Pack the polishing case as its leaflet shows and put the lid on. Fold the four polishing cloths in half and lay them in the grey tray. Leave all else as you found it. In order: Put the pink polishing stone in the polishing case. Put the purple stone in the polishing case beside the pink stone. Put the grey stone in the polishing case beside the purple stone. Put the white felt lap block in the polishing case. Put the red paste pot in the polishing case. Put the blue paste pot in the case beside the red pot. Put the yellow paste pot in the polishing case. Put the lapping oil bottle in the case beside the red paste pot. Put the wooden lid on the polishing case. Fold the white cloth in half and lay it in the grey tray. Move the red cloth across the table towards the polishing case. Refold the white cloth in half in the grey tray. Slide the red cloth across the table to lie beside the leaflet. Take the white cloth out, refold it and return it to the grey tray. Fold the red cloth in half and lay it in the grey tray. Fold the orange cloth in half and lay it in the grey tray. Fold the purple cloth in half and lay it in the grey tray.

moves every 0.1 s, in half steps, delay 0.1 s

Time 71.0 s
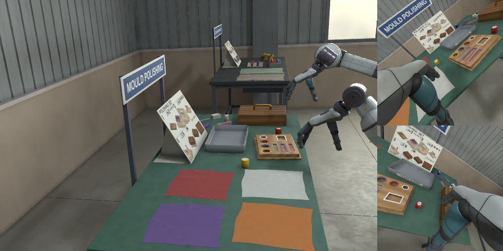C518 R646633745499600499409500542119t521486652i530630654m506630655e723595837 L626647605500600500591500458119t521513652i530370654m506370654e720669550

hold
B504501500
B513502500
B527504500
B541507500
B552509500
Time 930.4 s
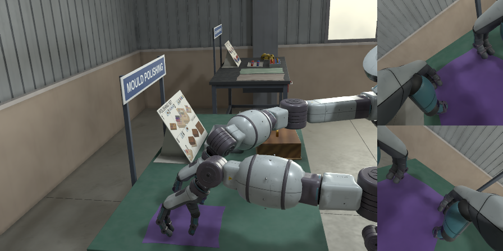C518 R491675555500600500402500518049t521524653i530593655m506593655e604620629 L483675508499600500598501481049t521476653i530407654m506407655e615625462

R500518497 L498518499
R501518498 L498516499
R500512500 L498510499
L502506501
hold
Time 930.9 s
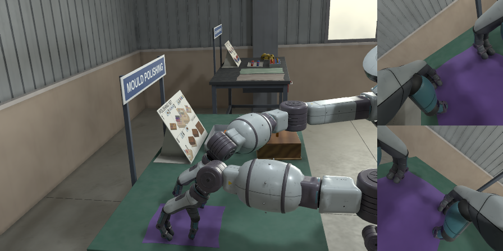C518 R491678555500600500402500518048t521524653i530592655m506592655e604622629 L482678507499600500598501481049t521476653i530407654m506407655e615626462

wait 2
L498502499
R500504500 L498504499
L500506500
L500508500
R500506500 L500510500
hold
Rm499500499 L500508500
Lt500501501
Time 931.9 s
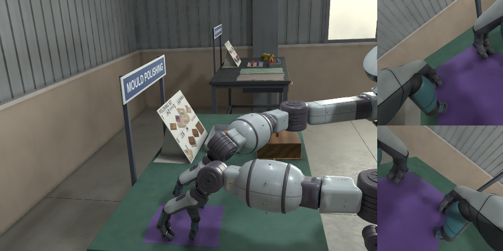C518 R492678555499600500402499518049t521524653i530593655m505593654e604622629 L483678507499600500598501481049t521476653i530407654m506407654e615627462

R497506500
hold
Rm501500500 Lt501502500
Rm501500500
Rm501500501 L498510499500500500500t501503500
Rm500500501
L498508499500500497500
hold
R500508500
L500510500t500499500
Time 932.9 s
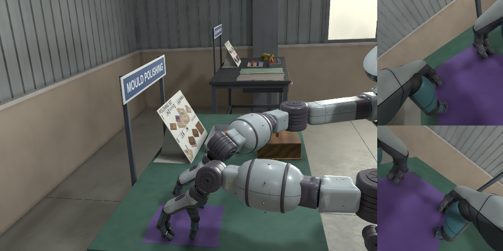C518 R491678555499600500402499518049t521523653i530592654m506593654e604622629 L482678507501600500598499481050t522478653i530407654m506407654e614627463

hold
Rt501499501
hold
Lt499499500
R498508499
Li500500501
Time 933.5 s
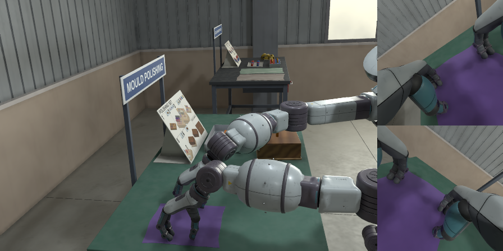C518 R492678555499600500402499518049t521524654i530593655m506593655e604622629 L483678507500600500598500481050t522478653i530407654m506407654e615627462

Lt499498500
hold
R498506499 Lt500499500
Rt501498500 Lt501501500
Rm499499500
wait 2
R498506499500500497500t500503500i500497500m500497500 Lt500496500i500505500m500503500
Rt500505500i500495500m501495500 Lt500495500i500507500m500505500
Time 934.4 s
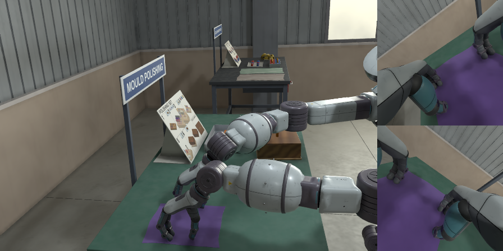C518 R492678555499600500402499518049t521523654i530593655m505592655e604622628 L483678507500600500598500481049t521477653i530408655m506407655e615627462

Rt500506500m501495500 Lt500495500m500505500
Rt500505500i500495500m500495500 Lt500495500i500508499m500505500
Rt500505500i500494500m500495500 Lt500495500i500509499m500505500
Rt500505500i500494500m500495500 Lt500495500m500505500
Rt500505500i500497500m500495500 Lt500495500i500509499m500505500
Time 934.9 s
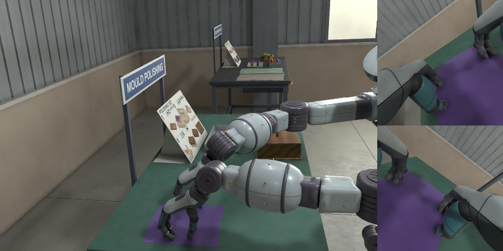C518 R491678555500600500402500518038t522530654i530591655m506585655e604622628 L482678508500600500598501481037t522470654i530411655m506415655e615627462

Rt500505500i500498499m500495500 Lt500495500i500508499m500505500
Rt500505500m500495500 Lt500495500i500508500m500505500
R500508500t500505500m500495500 Lt500494500i500507500m500505500
Rt500505500i500499500m500495500 L498510499t500494500i500507500m500505500
Rt500506500m500495500 Lt500494500i500509499m500505500
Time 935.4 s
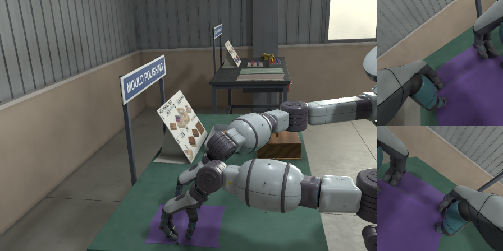C518 R492678554500600500402500518026t522537654i530590655m506578655e604622628 L483678508500600500598500481023t522464654i530419656m506423655e615627462

Rt500506499m500494500 Lt500494500i500510499m500505500
Rt500508499m500494500 Lt500494500i500510499m500505500
Rt500508499m500494500 Lt500494500i500505499m500505500
Rm500494500 Lt500494499m500506499
Rt500504500m500494500 Lt499494499m500506499
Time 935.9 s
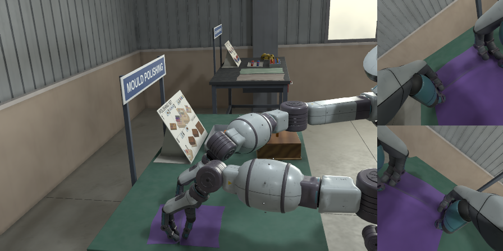C518 R491678555500600500402500518014t522545653i530590655m506569655e604622628 L482678508500600500598500481007t522455654i530425656m506430655e615627462

Rt499503500m500494499 Lt499495500m500505500
Rt499504500m500499499 Lt500496500m500504500
Rt500504500 Lt500495500m500504500
Rt500504500 Lt500495498i500505498m500502499
Rt500504500i500499500 Lt501486495i500510497m500505497
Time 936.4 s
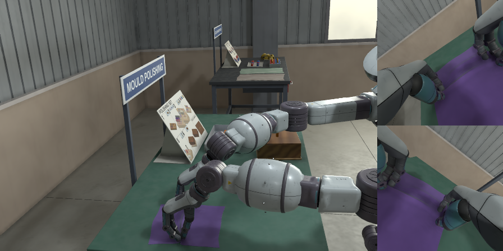C518 R491678555500600500402500518006t521551653i530590655m506564654e604622628 L482678508500600500598500481000t521449654i530427655m506435655e614627463

Rt501508497i500494499m500497499 Lt502478491i499515495m501508496
Rt502516494i500488498m500494498 Lt503476490i499516494m501509496
Rt503522490i499484496m501492496
Rt501517493
Ri500492498m501495498
